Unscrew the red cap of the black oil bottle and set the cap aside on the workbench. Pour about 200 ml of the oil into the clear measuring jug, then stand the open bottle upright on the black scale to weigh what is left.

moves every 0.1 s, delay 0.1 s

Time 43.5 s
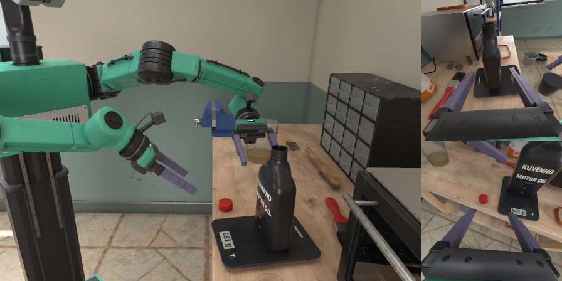C521 R492591421571567522529500404080e385538371 L536580427514537408401500485080e469524456

hold
hold
L499498500
hold
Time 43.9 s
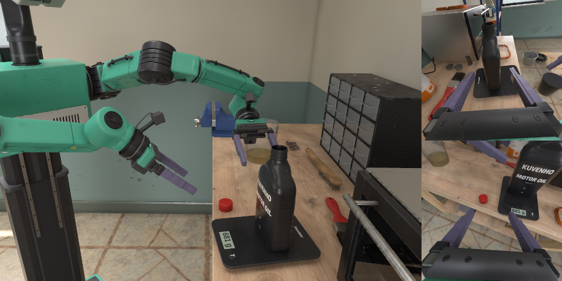C521 R492591421571567522529500404080e385538371 L536580426513537408401500486080e469524456

hold
L498499500
hold
hold
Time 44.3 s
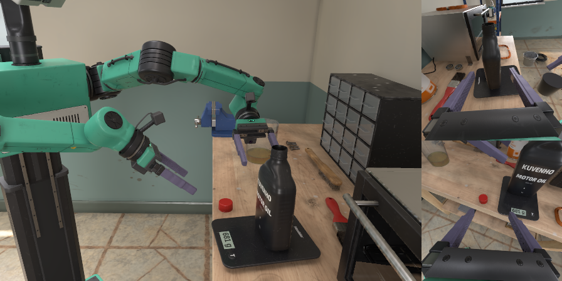C521 R492591421571567522529500404080e385538371 L537579426513537408401500485080e469524456

hold
hold
hold
hold
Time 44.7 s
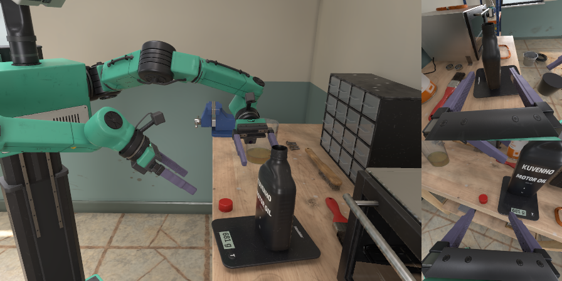C521 R492591421571567522529500404080e385538371 L536580426513537408401500486080e469524456

done
